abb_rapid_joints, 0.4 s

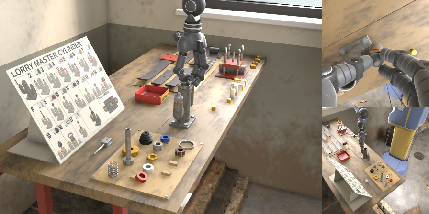R joints 116 38 -123 114 -68 12 -58, 705 -219 134, 0 -1 -100, -77 -64 1, 10, tips 0 -16 176, 15 16 179, -15 16 179. Torso joints 684. Base. Camera 775 1106 629, 2 -91 -41, -100 -3 2
MoveAbsJ [116.1,38.1,-123.1,113.7,-67.7,11.9,-57.7], vmax, fine, tool0;
g_MoveTo 9.8;
Set_thumb [0.0,-16.2,175.8];
Set_index [15.2,16.0,178.7];
Set_middle [-15.2,16.2,178.5];
Set_torso [684.0];
Set_base [0.0,0.0,0.0];

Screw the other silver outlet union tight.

MoveAbsJ [113.4,39.1,-119.4,113.4,-71.1,10.3,-11.6], vmax, fine, tool0;
g_MoveTo 10.1;
Set_thumb [0.0,-17.6,177.1];
Set_index [15.2,15.9,177.6];
Set_middle [-15.2,15.0,178.2];
